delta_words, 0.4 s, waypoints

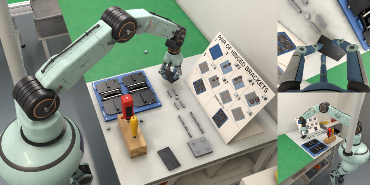R 161 1060 1073, 3 100 -5, -62 6 78, 40, tips 0 -15 146, 31 16 148, -30 16 148. Base. Camera 1927, 0 74 67, 100 1 0

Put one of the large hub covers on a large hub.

R left 81 up 12 near 21 tipaway 1 ccw 23 close 15t500501499i495499499m506499499 B500500500
